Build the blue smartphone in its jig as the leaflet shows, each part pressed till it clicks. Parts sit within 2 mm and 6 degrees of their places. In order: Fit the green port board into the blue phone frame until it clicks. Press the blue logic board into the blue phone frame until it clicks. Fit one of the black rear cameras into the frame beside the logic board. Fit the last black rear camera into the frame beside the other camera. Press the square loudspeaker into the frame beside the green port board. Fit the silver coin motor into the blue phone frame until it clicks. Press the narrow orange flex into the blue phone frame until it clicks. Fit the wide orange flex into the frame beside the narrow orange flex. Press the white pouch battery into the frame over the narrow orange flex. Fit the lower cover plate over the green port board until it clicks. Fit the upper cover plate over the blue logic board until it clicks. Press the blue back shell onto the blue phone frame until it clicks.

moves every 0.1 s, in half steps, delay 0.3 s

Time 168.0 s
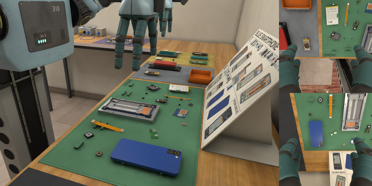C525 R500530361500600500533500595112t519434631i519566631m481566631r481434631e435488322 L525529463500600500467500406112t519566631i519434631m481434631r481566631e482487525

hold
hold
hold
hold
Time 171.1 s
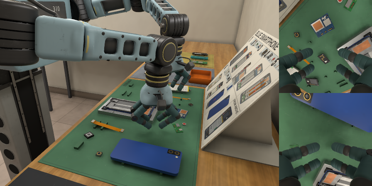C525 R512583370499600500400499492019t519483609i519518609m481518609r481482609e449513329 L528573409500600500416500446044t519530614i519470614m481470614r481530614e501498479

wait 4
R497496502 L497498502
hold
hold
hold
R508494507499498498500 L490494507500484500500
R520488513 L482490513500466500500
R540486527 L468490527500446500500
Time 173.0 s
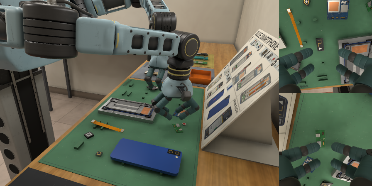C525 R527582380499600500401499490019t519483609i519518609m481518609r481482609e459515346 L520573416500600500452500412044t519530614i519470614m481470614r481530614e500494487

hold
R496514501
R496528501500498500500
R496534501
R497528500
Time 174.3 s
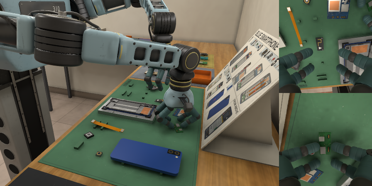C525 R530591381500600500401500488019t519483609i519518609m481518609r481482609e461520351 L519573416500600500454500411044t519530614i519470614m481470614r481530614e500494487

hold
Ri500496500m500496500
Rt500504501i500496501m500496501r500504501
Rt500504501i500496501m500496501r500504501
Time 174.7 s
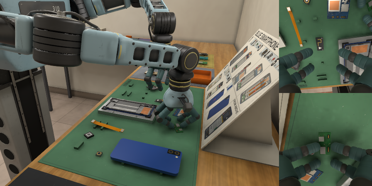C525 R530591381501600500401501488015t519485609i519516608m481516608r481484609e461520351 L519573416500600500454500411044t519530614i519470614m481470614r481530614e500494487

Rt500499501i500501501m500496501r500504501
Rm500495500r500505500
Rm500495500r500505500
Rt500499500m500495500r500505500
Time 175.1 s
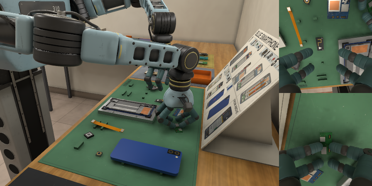C525 R530591381501600500401501488009t519488610i519514609m481511609r481489609e461520351 L519573417500600500454500411044t519530614i519470614m481470614r481530614e500494487

Rt500501500i500499500m500500499r500500499
Rt500503499i500496498m500498498r500502498
hold
Rr500503498
R497496500
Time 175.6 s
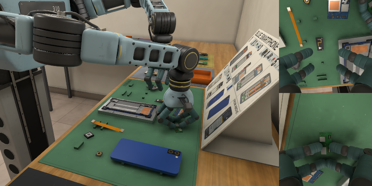C525 R530591381501600500401501488010t519488609i519514608m481507608r481494608e461520351 L519573416500600500454500411044t519530614i519470614m481470614r481530614e500494487

R497486500
R497480500
R497474500
R496476501
R497478500
R497480500
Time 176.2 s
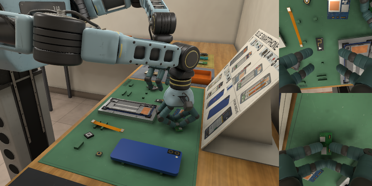C525 R530589381501600500401501488010t519488609i519514609m481507608r481494608e461519350 L520573416500600500454500411044t519530614i519470614m481470614r481530614e500494487

R497482500
R497488500
hold
hold
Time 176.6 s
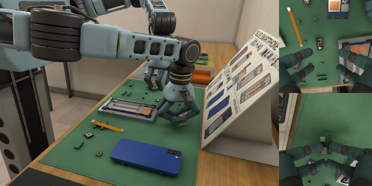C525 R530586381501600500401501488010t519488609i519514609m481507608r481494608e461517350 L519573416500600500454500411044t519530614i519470614m481470614r481530614e500494487

hold
L504494492
L512492483
L529494468
R497498500 L542502456
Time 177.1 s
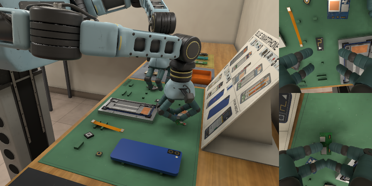C525 R530584381501600500401501488010t519488609i519514609m481507608r481494608e461517349 L520573416500600500454500411044t519530614i519470614m481470614r481530614e500494487

L556514441
L562526433
L557536440
L546540451
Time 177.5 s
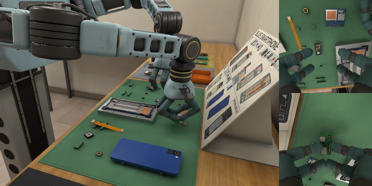C525 R530584381501600500401501488010t519488609i519514609m481507608r481494608e461517349 L524572412500600501454500411044t519530614i519470614m481470614r481530614e501496481

L535536464
L518526477t500502500
L509516488t500501500
hold
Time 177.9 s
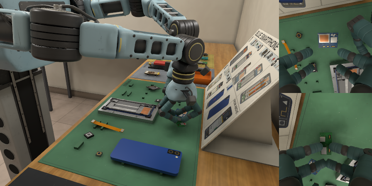C525 R530584380499600503401499489010t519488609i519514609m481507608r481494608e461517349 L535578402500600499452499412043t519529614i519470614m481470614r481530614e501504469

hold
L503504498t500501501
hold
L502502499
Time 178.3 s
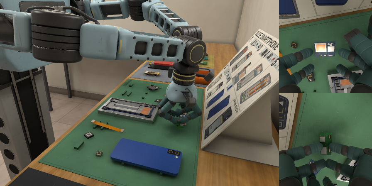C525 R530585379497600504400498491010t519488609i519514609m481507608r481494608e461518350 L537581399502600496451498413044t519530614i519470614m481470614r481530614e501506467

L498490501512492506500
L490474507515490506500
L470460520515490506500e495472494
L453452530515490506500t500501499
L446458535508496504500
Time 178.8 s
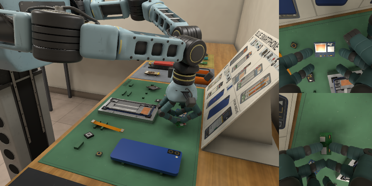C525 R530585380497600504400497491010t519488609i519514609m481507608r481494608e461518350 L536581399502600496451497413045t519531615i519470614m481470614r481530614e501506467

L449468528501502502500
L466480515494504499500t500505500
L483492508
Lt500501500
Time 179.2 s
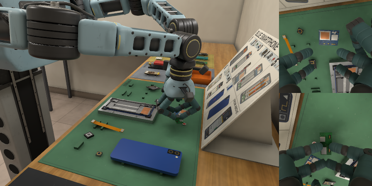C525 R530583381502600502401502489010t519488609i519514609m481507608r481494608e460516348 L531575404499600503456502410041t519527615i519470614m481470614r481530614e501500470

R497498500498500501500
Lt500500499
Lt500499500
L498498504t500501500
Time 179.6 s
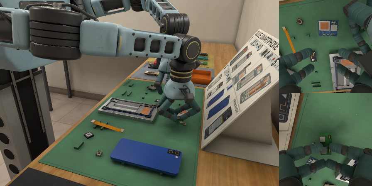C525 R530584381501600500401501488010t519488609i519514609m481507608r481494608e461517349 L527573406500600500455500411045t519531615i519470614m481470614r481530614e501498475

L504498515t500501501
L509498528
L514498545
L518498561
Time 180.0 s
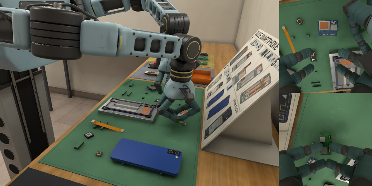C525 R530584381500600500401500488010t519488609i519514609m481507608r481494608e461517350 L527573406499600500455500411044t519530614i519470614m481470614r481530614e501498475

L525498584
L531498594
L524494562
L514490515
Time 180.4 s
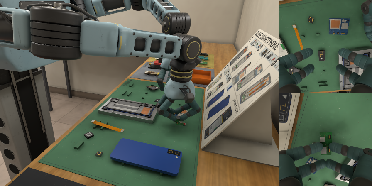C525 R530584381500600500401500488010t519488609i519514609m481507608r481494608e461517350 L530573415499600500454500411045t519531615i519470614m481470614r481530614e501497481

L508492464
L507500432
L509514408e503520400
L510526397
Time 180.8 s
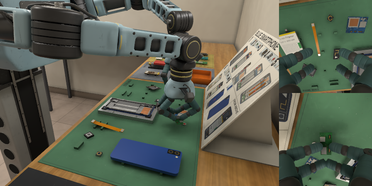C525 R530584382500600500401500488010t519488609i519514609m481507608r481494608e461517350 L534572424499600500454500411045t519531615i519470614m481470614r481530614e501497490

L509536406
L507540422
L503534448t500500499
L502526466500500497500
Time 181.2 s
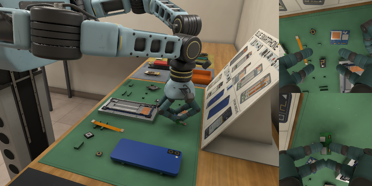C525 R530584381500600500401500488010t519488609i519514609m481507608r481494608e461517350 L536575408499600501454500411045t519531615i519470614m481470614r481530614e501500475

hold
R493496518 L500508490
L500504493
Lt500502500
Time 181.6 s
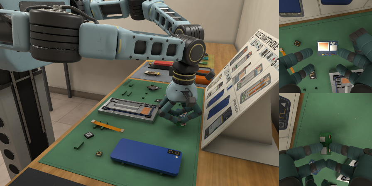C525 R530585379498600504400499491010t519488609i519514609m481507608r481494608e460517349 L537580400500600498452498412043t519529614i519470614m481470614r481530614e500505466

hold
L499502496
L502502506t500502500
L508500521
L516500541
L521500554
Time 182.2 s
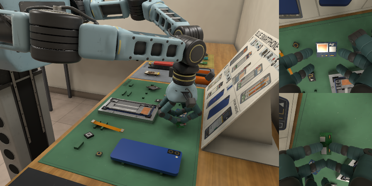C525 R530585379498600505400498492010t519488609i519514609m481507608r481494608e460518349 L537581400501600496452497412044t519530614i519470614m481470614r481530614e501506467

L514490545
L497478522508494504500
L474466502
R497498500498498497500 L456458491t500501500
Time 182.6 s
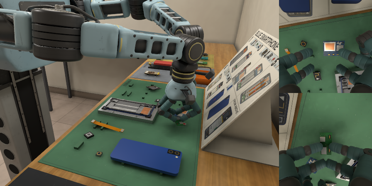C525 R530584381498600502401498490010t519488609i519514609m481507608r481494608e461517350 L539581405501600498452499412044t519530614i519470614m481470614r481530614e501505470

L443460490
L438470491
L448484494
L461494494
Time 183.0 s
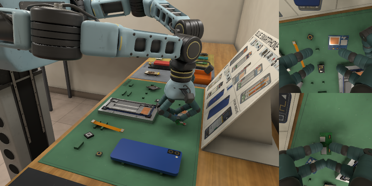C525 R530584381500600500401500488010t519488609i519514609m481507608r481494608e461517350 L537576407500600502454501411044t519530614i519470614m481470614r481530614e501502472

L479498498
R497500500 L490500500
hold
hold
